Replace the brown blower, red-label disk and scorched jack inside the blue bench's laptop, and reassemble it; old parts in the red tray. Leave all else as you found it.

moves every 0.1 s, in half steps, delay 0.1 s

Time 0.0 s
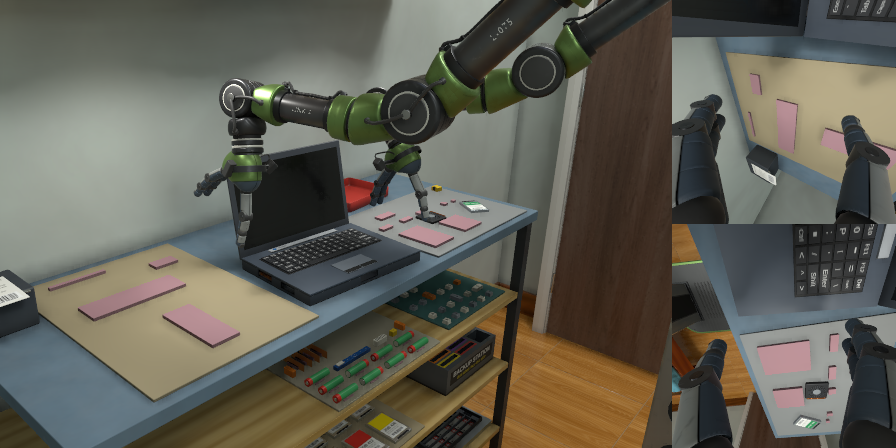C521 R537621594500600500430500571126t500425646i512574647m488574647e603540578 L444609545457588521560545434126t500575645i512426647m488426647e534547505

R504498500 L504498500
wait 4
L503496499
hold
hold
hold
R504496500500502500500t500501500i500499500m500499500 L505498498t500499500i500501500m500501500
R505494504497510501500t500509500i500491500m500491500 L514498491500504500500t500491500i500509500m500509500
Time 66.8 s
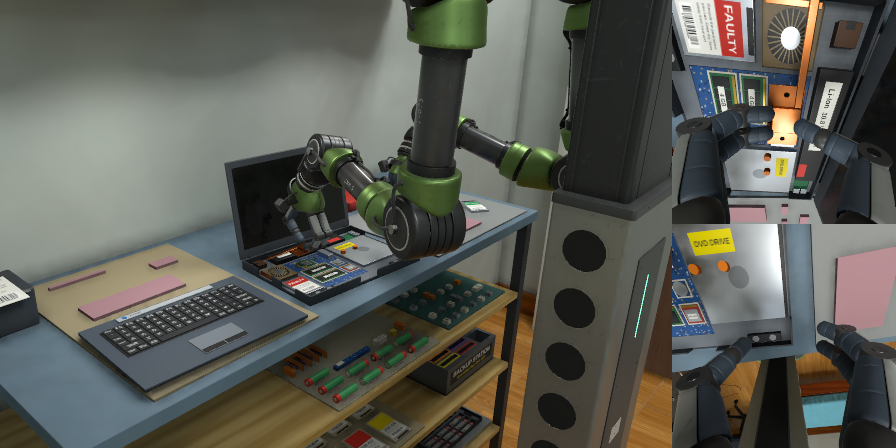C521 R539626585501600501572499569072t500454646i512544646m488544646e621586549 L484636568500600500431500573019t500518629i512482631m488482630e534587478

R470504484t500510487 L487484463500476500500
R444508472t500505493i500496493m500495493 L468474427500460500500
R426508465t500503495i500496493m500496493 L450470397500450500500
R408510455t500501500i500499500m500499500 L435468376500448500500
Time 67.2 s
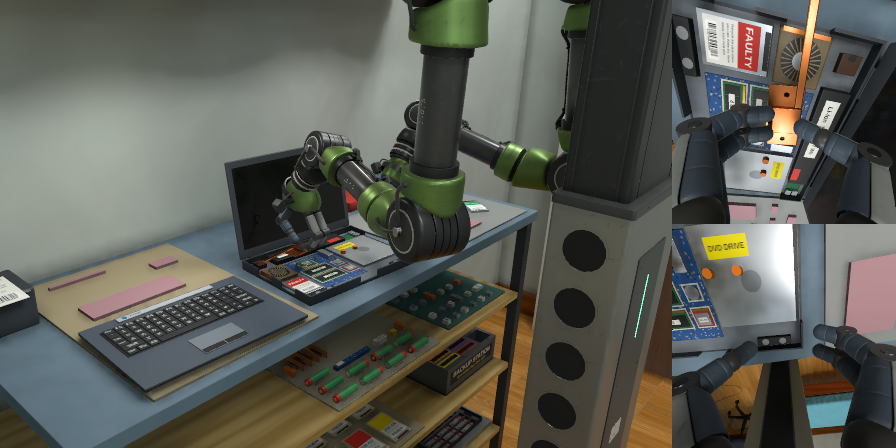C521 R533627582501600501572499569058t500463635i512538639m488537639e619586551 L481633561500600500421500562019t500518629i512482631m488482630e536587476

R399510452t500505498i500497500m500498500 L428470366500450500500
R393510450t500501500i500499500m500499500 L425474363499454502500
R391510449t500503499i500496498m500496498 L423474362499456502500
R392510451t500505498i500495497m500494497 L423476362497456501500
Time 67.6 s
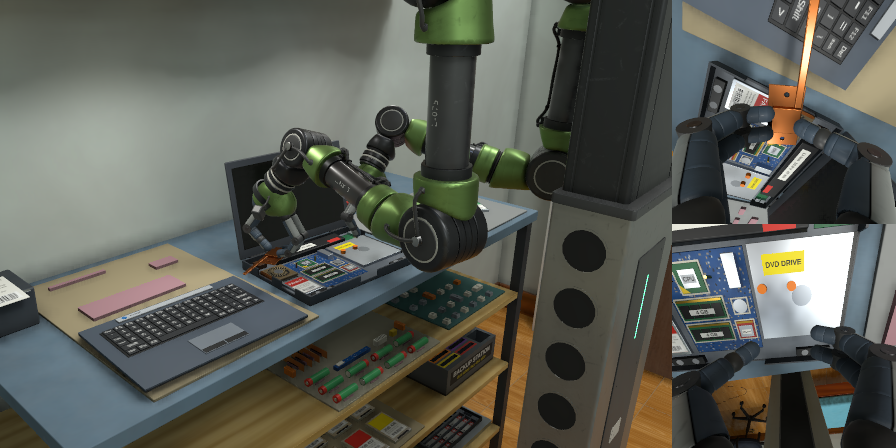C521 R516629575501600501572499569052t500466634i512535637m488535637e610587556 L469628539500600501407500537019t500518629i512482631m488482630e540587469

R393510450t500507498i500495498 L421478362497458501500
R393510450t500496500i500503500m500503500 L421478362497458501500
R393512450i500504499m500504499 L421480362497460501500
R393512450 L421478362497458501500
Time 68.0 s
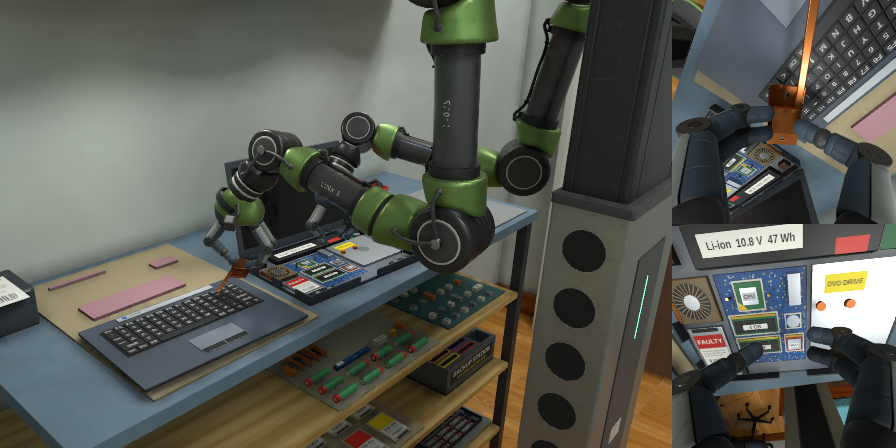C521 R497631566501600501572499569047t500468633i512532635m488532635e595586560 L455625517500600501401500513019t500518629i512482631m488482630e544587469

R394516452t500498500i500501499 L421480362497456501500
R402518455 L424480365497454501500
R413520459 L429480374497454501500
R433520467 L443482394499460502500
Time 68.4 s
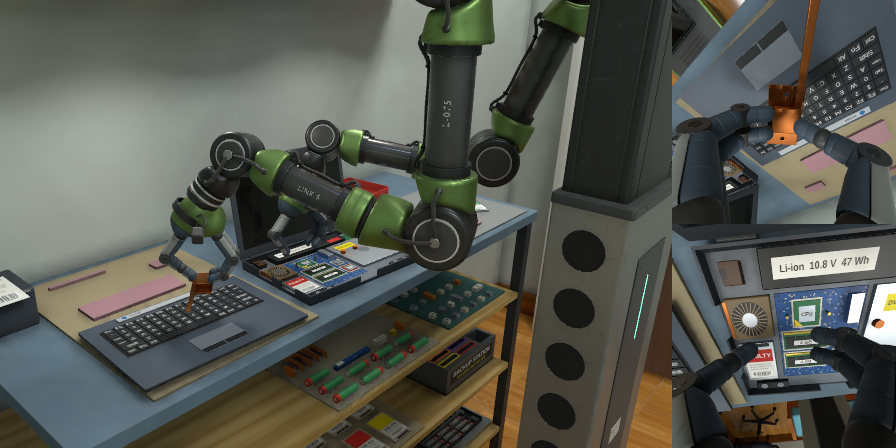C521 R479634559501600501572498569053t500465633i512534634m488534634e579582560 L442622494500600501401500487019t500518629i512482631m488482630e541587473

R451516477 L459484419499466502500
R475510488 L478490453
R490504494 L491492479498490499500
R501502498497502501500 L500496496
